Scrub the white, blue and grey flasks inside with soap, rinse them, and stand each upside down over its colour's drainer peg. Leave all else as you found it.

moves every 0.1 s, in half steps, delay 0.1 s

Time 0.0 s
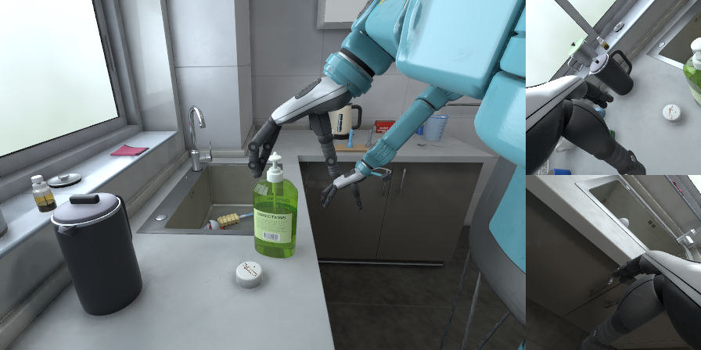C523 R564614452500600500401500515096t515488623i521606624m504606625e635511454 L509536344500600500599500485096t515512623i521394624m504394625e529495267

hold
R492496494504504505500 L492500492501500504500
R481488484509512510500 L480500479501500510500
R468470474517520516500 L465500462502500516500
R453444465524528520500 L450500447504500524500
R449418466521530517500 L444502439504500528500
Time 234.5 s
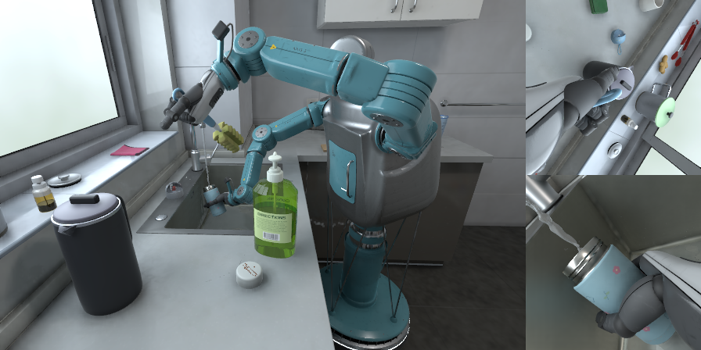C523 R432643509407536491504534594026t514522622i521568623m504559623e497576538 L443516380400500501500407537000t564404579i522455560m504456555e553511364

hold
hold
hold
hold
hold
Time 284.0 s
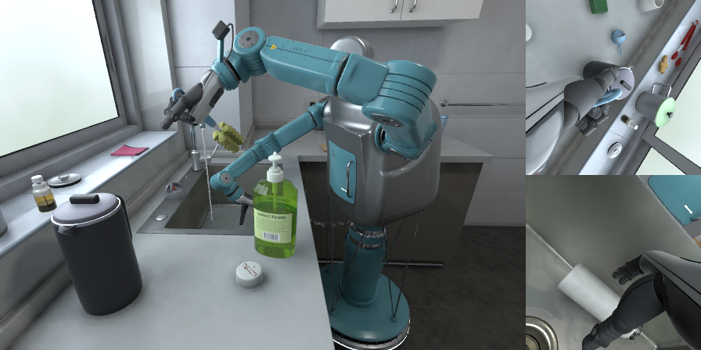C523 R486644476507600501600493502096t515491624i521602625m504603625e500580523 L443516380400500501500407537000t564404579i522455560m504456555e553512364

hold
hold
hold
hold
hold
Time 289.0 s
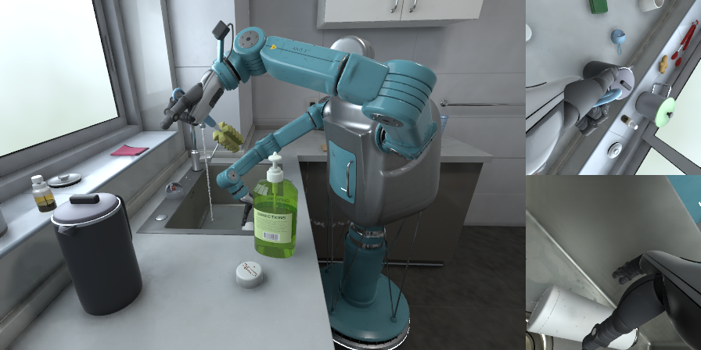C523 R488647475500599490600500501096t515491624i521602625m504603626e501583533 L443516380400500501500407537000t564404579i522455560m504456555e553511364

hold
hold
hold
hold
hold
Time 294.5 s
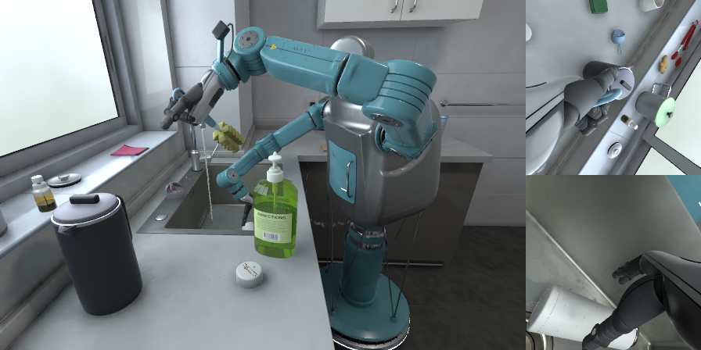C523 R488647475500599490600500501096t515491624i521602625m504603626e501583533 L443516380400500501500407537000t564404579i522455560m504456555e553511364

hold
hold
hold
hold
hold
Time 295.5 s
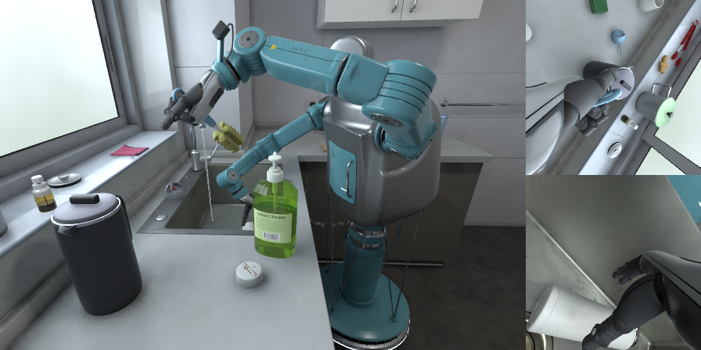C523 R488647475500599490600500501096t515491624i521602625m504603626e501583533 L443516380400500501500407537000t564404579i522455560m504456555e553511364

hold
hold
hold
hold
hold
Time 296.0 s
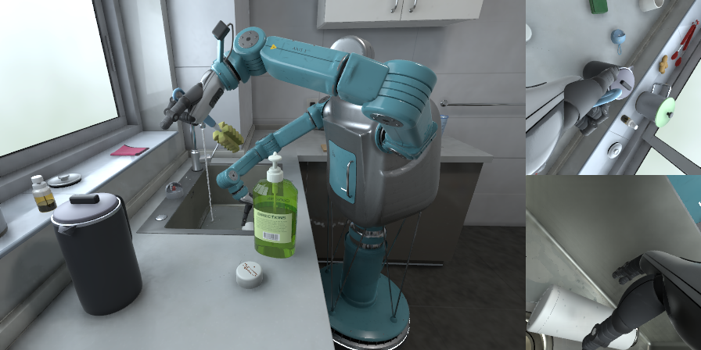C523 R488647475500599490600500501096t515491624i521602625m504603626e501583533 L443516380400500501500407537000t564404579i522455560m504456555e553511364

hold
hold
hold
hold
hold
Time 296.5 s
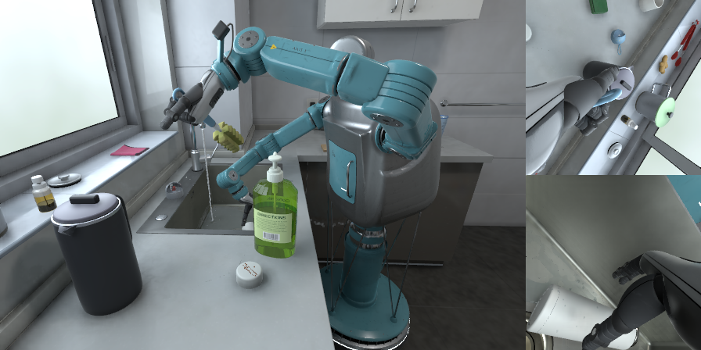C523 R488647475500599490600500501096t515491624i521602625m504603626e501583533 L443516380400500501500407537000t564404579i522455560m504456555e553511364

hold
hold
hold
hold
hold
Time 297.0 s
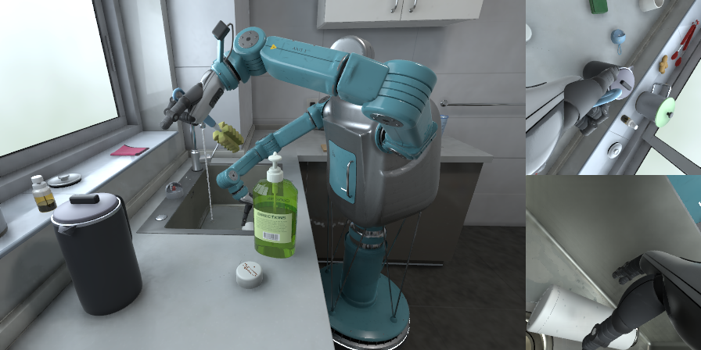C523 R488647475500599490600500501096t515491624i521602625m504603626e501583533 L443516380400500501500407537000t564404579i522455560m504456555e553511364

hold
hold
hold
hold
hold
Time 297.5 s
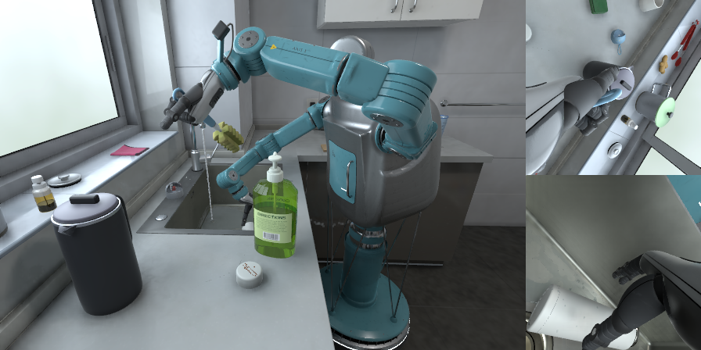C523 R488647475500599490600500501096t515491624i521602625m504603626e501583533 L443516380400500501500407537000t564404579i522455560m504456555e553511364

hold
hold
hold
hold
hold
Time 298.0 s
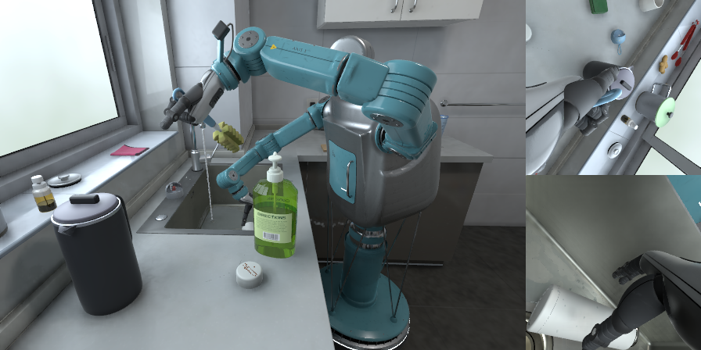C523 R488647475500599490600500501096t515491624i521602625m504603626e501583533 L443516380400500501500407537000t565404579i522455560m504456555e553511364

hold
hold
hold
hold
hold
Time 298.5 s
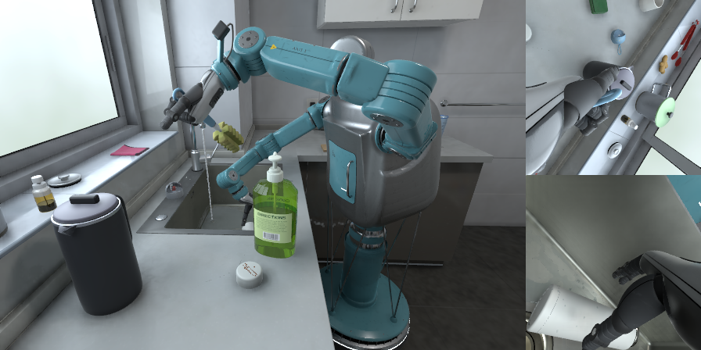C523 R488647475500599490600500501096t515491624i521602625m504603626e501583533 L443516380400500501500407537000t564404579i522455560m504456555e553511364

hold
hold
hold
hold
hold
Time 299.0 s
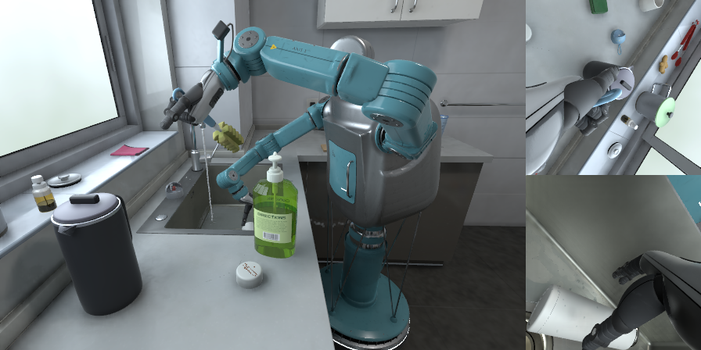C523 R488647475500599490600500501096t515491624i521602625m504603626e501583533 L443516380400500501500407537000t564404579i522455560m504456555e553511364

hold
hold
hold
hold
hold
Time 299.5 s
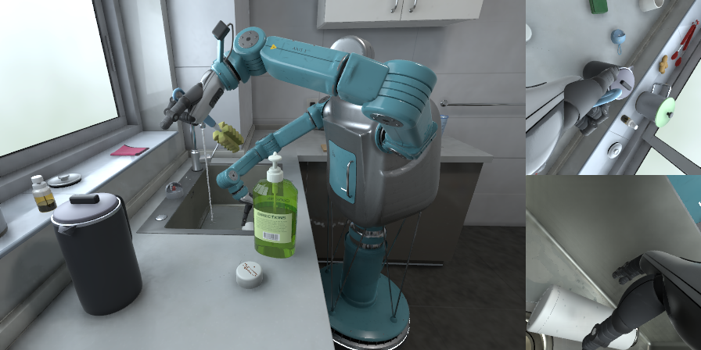C523 R488647475500599490600500501096t515491624i521602625m504603626e501583533 L443516380400500501500407537000t564404579i522455560m504456555e553511364

hold
hold
hold
hold
hold
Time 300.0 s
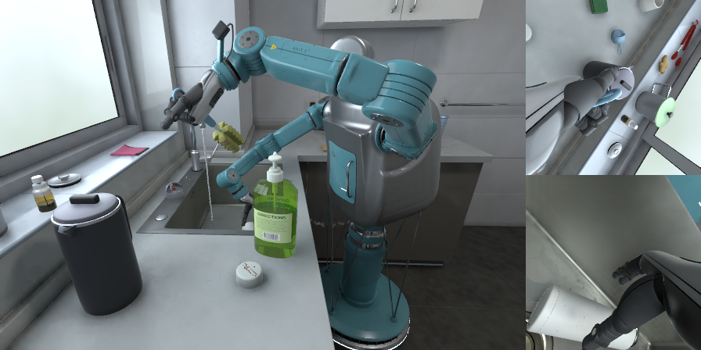C523 R488647475500599490600500501096t515491624i521602625m504603626e501583533 L443516380400500501500407537000t564404579i522455560m504456555e553511364

hold
hold
hold
hold
hold
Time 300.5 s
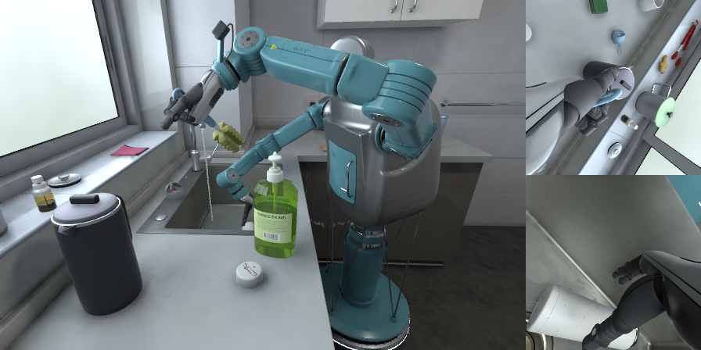C523 R488647475500599490600500501096t515491624i521602625m504603626e501583533 L443516380400500501500407537000t564404579i522455560m504456555e553511364

hold
hold
hold
hold
hold
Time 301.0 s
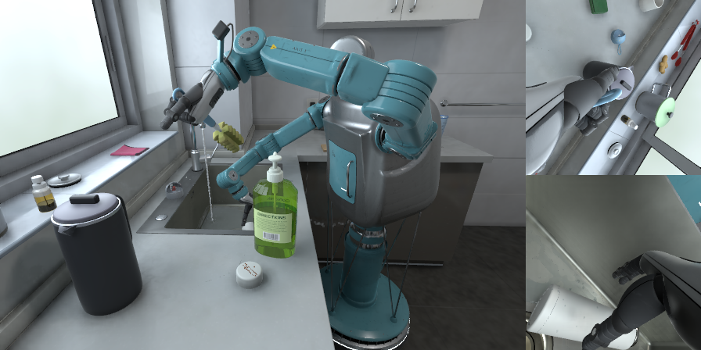C523 R488647475500599490600500501096t515491624i521602625m504603626e501583533 L443516380400500501500407537000t564404579i522455560m504456555e553511364

hold
hold
hold
hold
hold
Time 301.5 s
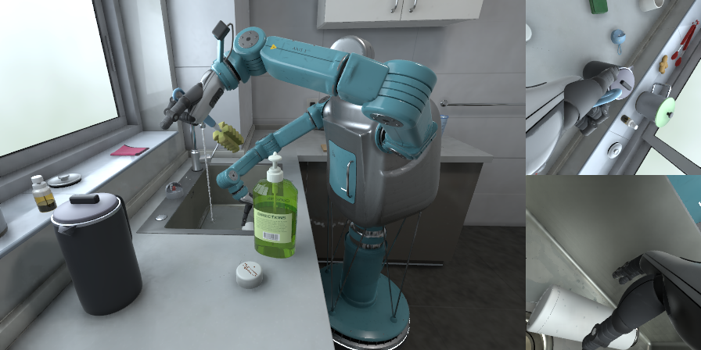C523 R488647475500599490600500501096t515491624i521602625m504603626e501583533 L443516380400500501500407537000t564404579i522455560m504456555e553511364

hold
hold
hold
hold
hold
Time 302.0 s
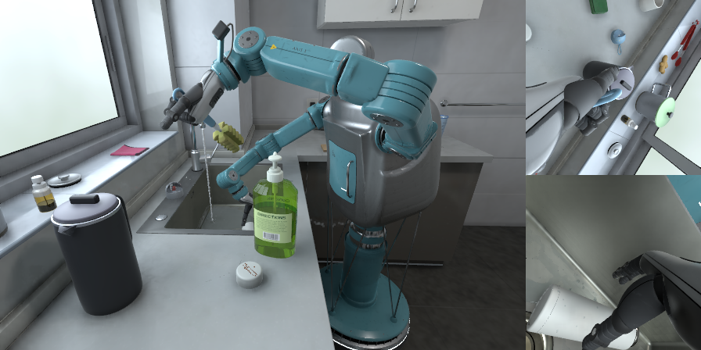C523 R488647475500599490600500501096t515491624i521602625m504603626e501583533 L443516380400500501500407537000t564404579i522455560m504456555e553511364

hold
hold
hold
hold
hold
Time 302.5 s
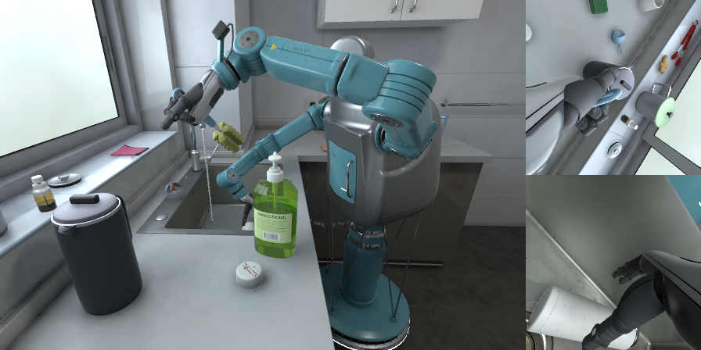C523 R488647475500599490600500501096t515491624i521602625m504603626e501583533 L443516380400500501500407537000t564404579i522455560m504456555e553511364

hold
hold
hold
hold
hold
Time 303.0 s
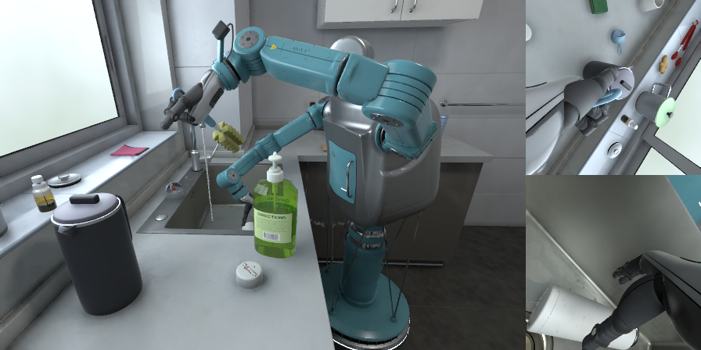C523 R488647475500599490600500501096t515491624i521602625m504603626e501583533 L443516380400500501500407537000t564404579i522455560m504456555e553511364

hold
hold
hold
hold
hold
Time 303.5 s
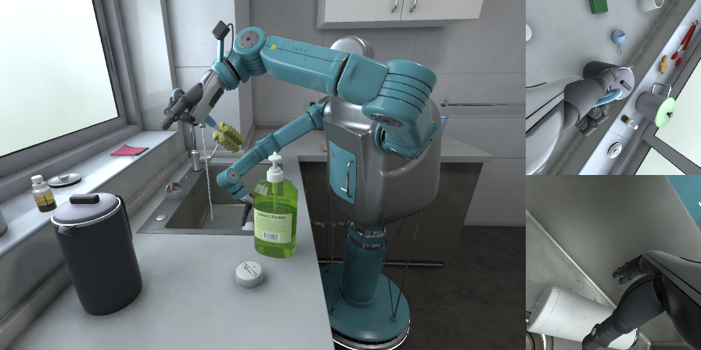C523 R488647475500599490600500501096t515491624i521602625m504603626e501583533 L443516380400500501500407537000t564404579i522455560m504456555e553511364

hold
R498500499501492502500t500499500i500501500m500501500
R496498495499484502500t500496499i500503499m500504500
R496498493499478504500i500503499
R496498495499478504500
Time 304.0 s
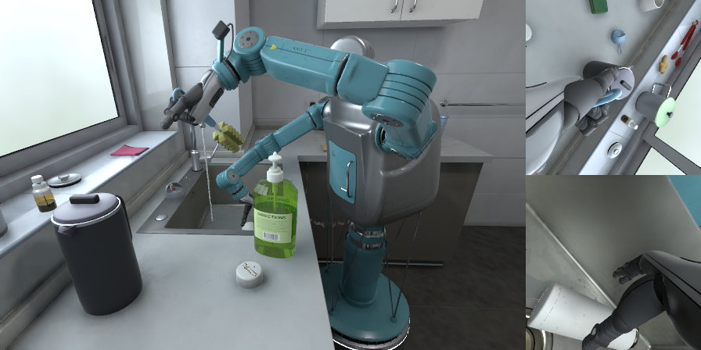C523 R488646475500599489600501507096t515490624i521603625m504604626e501583531 L443516380400500501500407537000t564404579i522455560m504456555e553511364

R495498495500478506500
R496498495500478506500
R496498495499478504500
R496498495499482504500
R497498497499488502500
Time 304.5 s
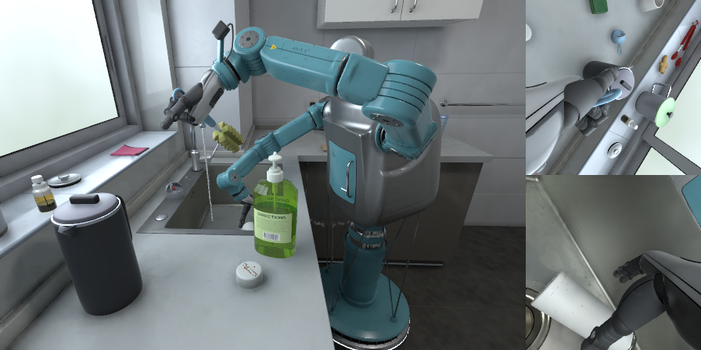C523 R486646474497599488596506527096t515488623i521606624m504606626e500581526 L443516380400500501500407537000t564404579i522455560m504456555e553511364

hold
hold
hold
hold
hold
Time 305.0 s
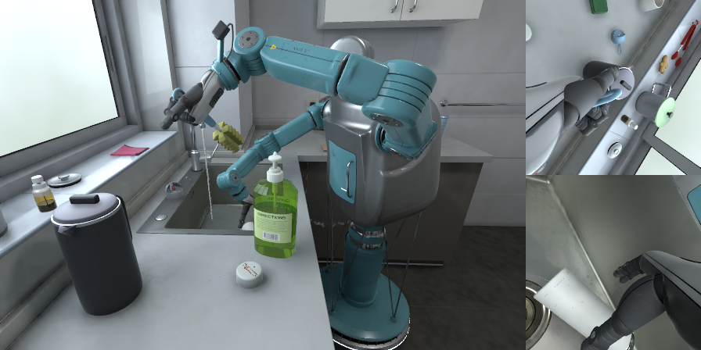C523 R486646473497599488594507532096t515488623i521606624m504606626e500580525 L443516380400500501500407537000t564404579i522455560m504456555e553511364

hold
hold
R500504500t500504501i500499500
R499520498t500509501i500495501m500495499
R500538494t500509501i500495501m500495500
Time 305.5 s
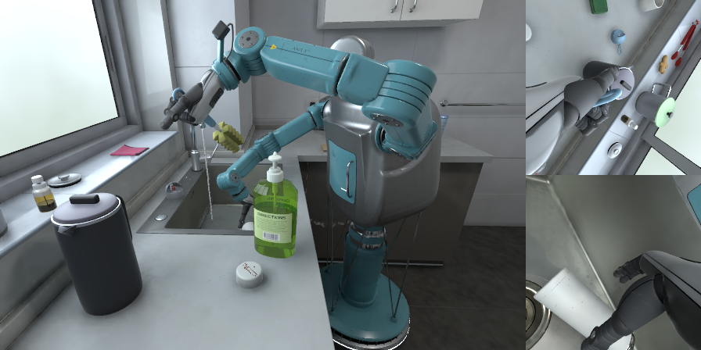C523 R486646473497599488595507532096t515488623i521605624m504606626e500580525 L443516380400500501500407537000t564404579i522455560m504456555e553511364

R500550492t500507501i500493501m500495500
R498554492t500506500i500494500m500494500
R498552494t500505500i500495500
R498546494t500504500i500496500m500495500
R498540494t500505500i500495500m500495500
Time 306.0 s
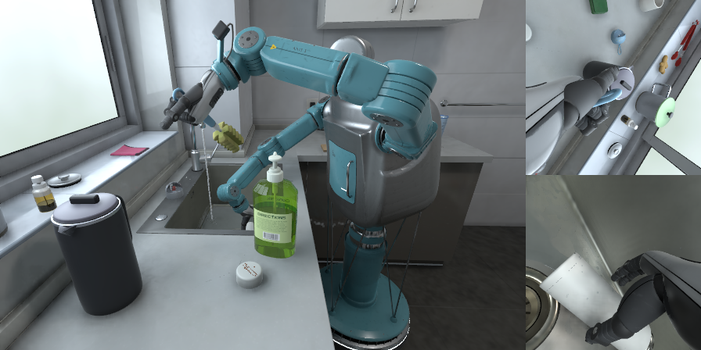C523 R486658472497599488595506532080t515501624i521595625m504598625e504584517 L443516380400500501500407537000t564404579i522455560m504456555e553511364

R498536494t500505500m500495500
R499522498t500505500i500496500m500495500
Rt500504500i500495500m500495500
Rt500504500m500495500
Rt500504500i500495500m500495500
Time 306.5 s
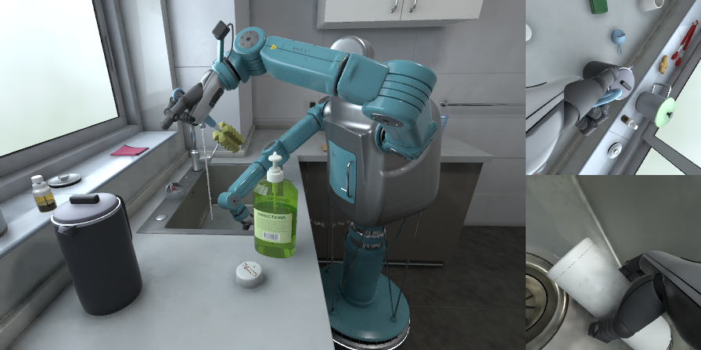C523 R486666471497599488595507532067t515507624i521589625m504590625e508585510 L443516380400500501500407537000t564404579i522455560m504456555e553511364

Rt500504500i500495500m500495500
Rt500504500i500495500m500495500
Rt500504500i500495500m500495500
Rt500499500i501500500m500495500
Rt500507500i500496500m500498500
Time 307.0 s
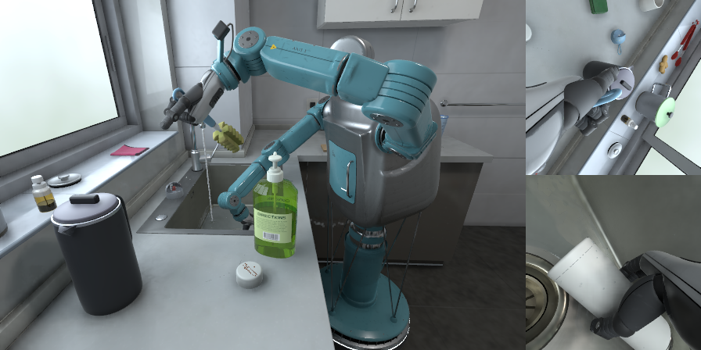C523 R486666471497599488595507532056t515512624i521582625m504583625e508585510 L443516380400500501500407537000t564404579i522455560m504456555e553511364

Rt501523497i499486499m500494499
Rt503538491i499477496m500489498
Rt503539489i499474495m500487497
Rt503540487i499471493m500484496
Rt503539488m500484496
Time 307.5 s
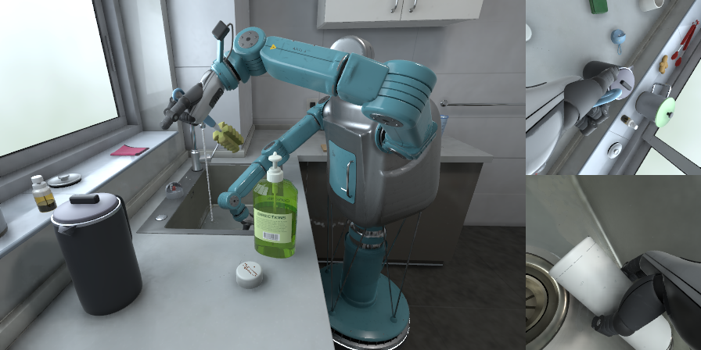C523 R485666471497599488595507532050t516516624i521580625m504582625e508585510 L443516380400500501500407537000t564404579i522455560m504456555e553511364

hold
hold
hold
hold
hold
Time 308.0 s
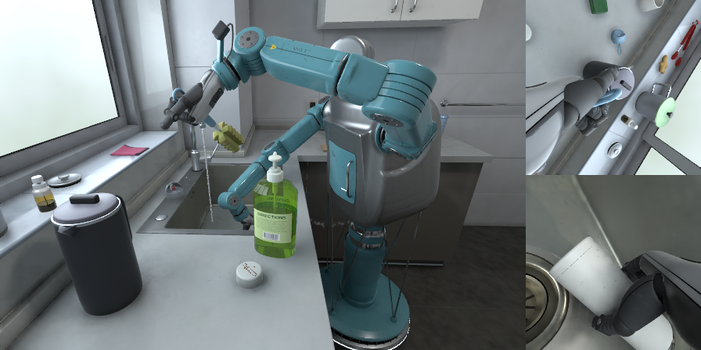C523 R486666471497599488595507532049t515516624i520580625m504581625e508585510 L443516380400500501500407537000t564404579i522455560m504456555e553511364

hold
hold
hold
hold
hold
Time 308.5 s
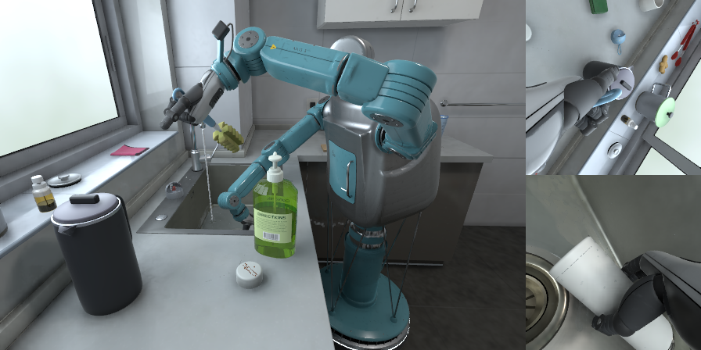C523 R486666471497599488595507532049t515516624i520580625m504581625e508585510 L443516380400500501500407537000t564404579i522455560m504456555e553511364

hold
hold
hold
hold
hold
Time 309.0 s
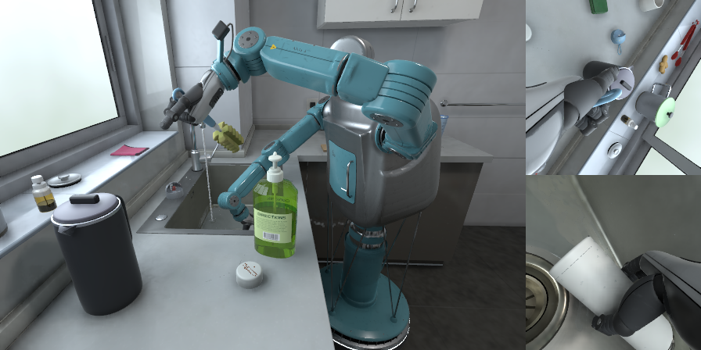C523 R486666471497599488595507532049t515516624i520580625m504581625e508585510 L443516380400500501500407537000t564404579i522455560m504456555e553511364

hold
hold
hold
Rt502539488
hold
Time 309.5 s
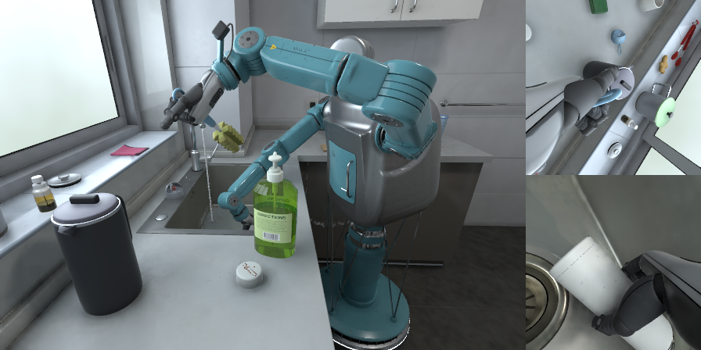C523 R486666471497599488595507532049t515516624i520580625m504581625e508585510 L443516380400500501500407537000t564404579i522455560m504456555e553511364

hold
hold
hold
hold
hold
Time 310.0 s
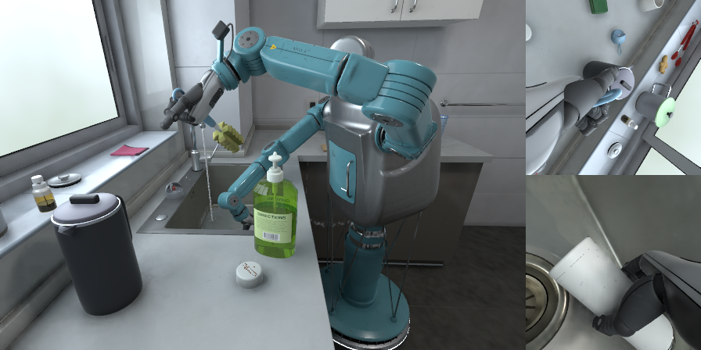C523 R486666471497599488595507532049t515516624i520580625m504581625e508585510 L443516380400500501500407537000t564404579i522455560m504456555e553511364

hold
hold
hold
hold
hold
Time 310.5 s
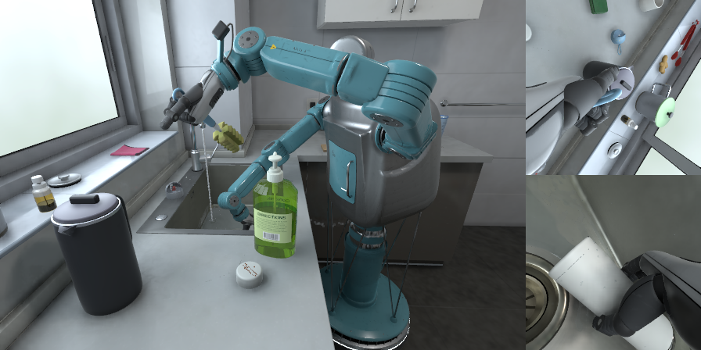C523 R486666471497599488595507532049t515516624i520580625m504581625e508585510 L443516380400500501500407537000t564404579i522455560m504456555e553511364

hold
hold
hold
hold
hold
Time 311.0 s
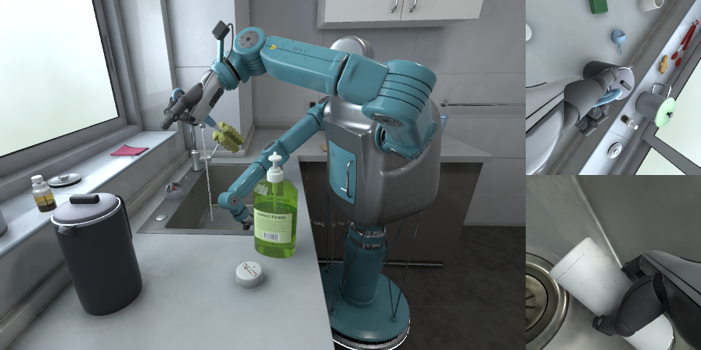C523 R486666471497599488595507532049t515516624i520580625m504581625e508585510 L443516380400500501500407537000t564404579i522455560m504456555e553511364

hold
hold
hold
hold
hold
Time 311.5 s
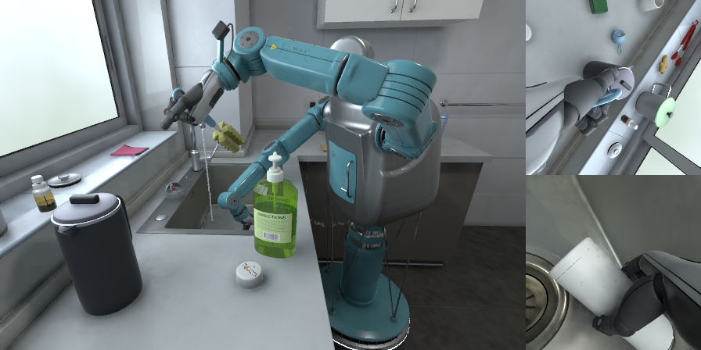C523 R486666471497599488595507532049t515516624i520580625m504581625e508585510 L443516380400500501500407537000t564404579i522455560m504456555e553511364

hold
hold
hold
hold
hold
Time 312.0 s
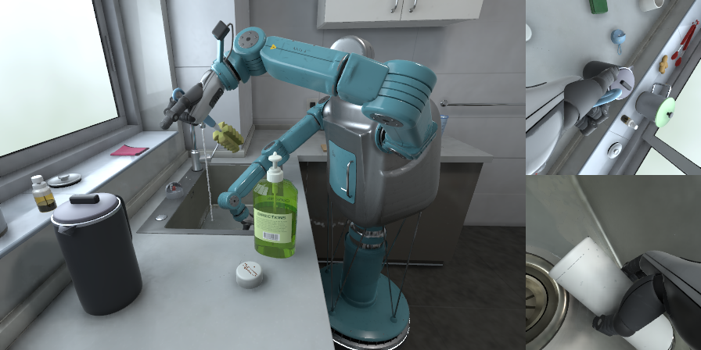C523 R486666471497599488595507532049t515516624i520580625m504581625e508585510 L443516380400500501500407537000t564404579i522455560m504456555e553511364

hold
hold
hold
hold
hold
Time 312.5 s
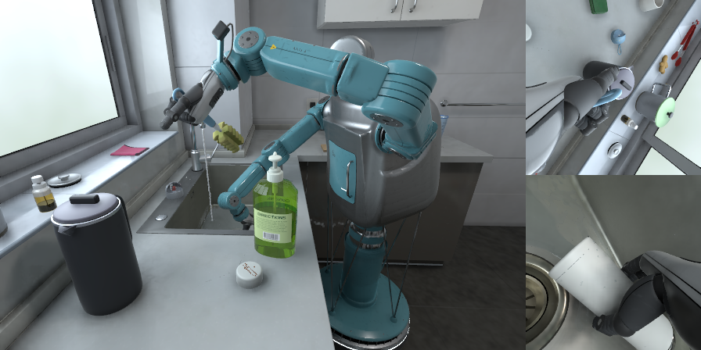C523 R486666471497599488595507532049t515516624i520580625m504581625e508585510 L443516380400500501500407537000t564404579i522455560m504456555e553511364

hold
hold
hold
hold
hold
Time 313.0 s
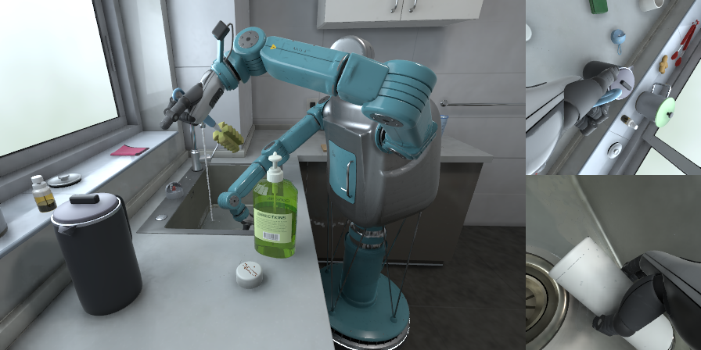C523 R486666471497599488595507532049t515516624i520580625m504581625e508585510 L443516380400500501500407537000t564404579i522455560m504456555e553511364

hold
hold
hold
hold
hold
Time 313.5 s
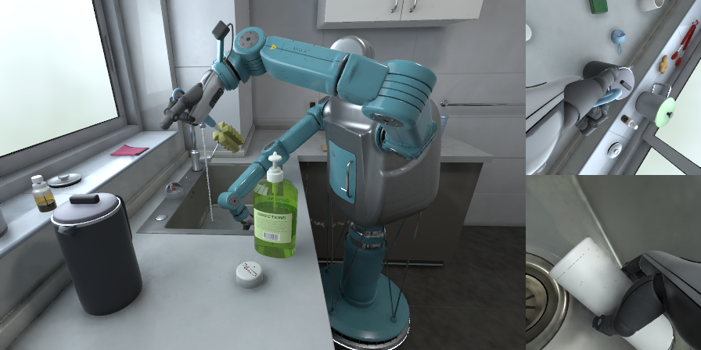C523 R486666471497599488595507532049t515516624i520580625m504581625e508585510 L443516380400500501500407537000t564404579i522455560m504456555e553511364

hold
hold
hold
hold
hold
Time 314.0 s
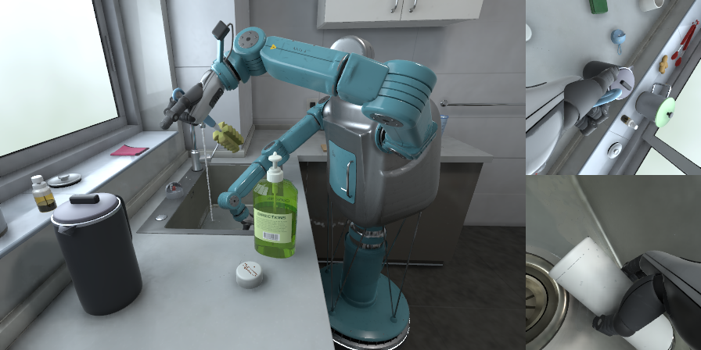C523 R486666471497599488595507532049t515516624i520580625m504581625e508585510 L443516380400500501500407537000t564404579i522455560m504456555e553511364

hold
hold
hold
hold
hold
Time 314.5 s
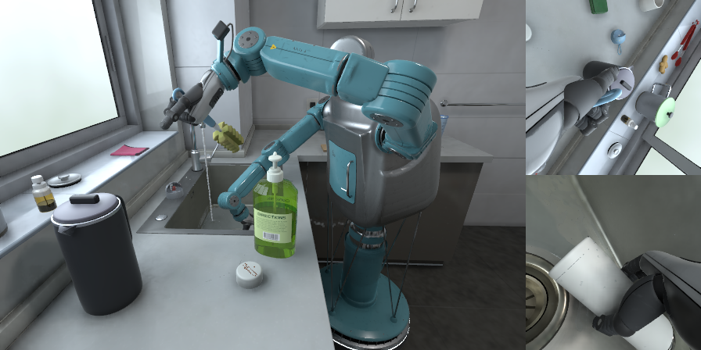C523 R486666471497599488595507532049t515516624i520580625m504581625e508585510 L443516380400500501500407537000t564404579i522455560m504456555e553511364

hold
hold
hold
hold
hold
